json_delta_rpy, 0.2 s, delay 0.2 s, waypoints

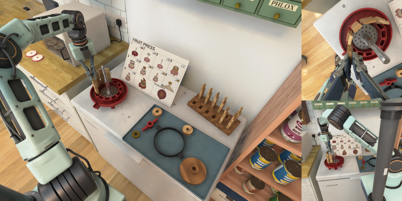R 456 354 203, -3 -7 -100, 90 -43 0, 6. Base. Camera 27 -236 815, 55 32 -77, 51 -86 1

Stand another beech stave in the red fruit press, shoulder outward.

{"arm": {"position": {"x": -0.1, "y": 4.1, "z": -2.4}, "rotation": {"roll": 0.4, "pitch": 0.0, "yaw": -0.3}, "grip": 0.00}, "base": {"forward": -0.2, "left": 0.5, "turn_left": 0.0}}
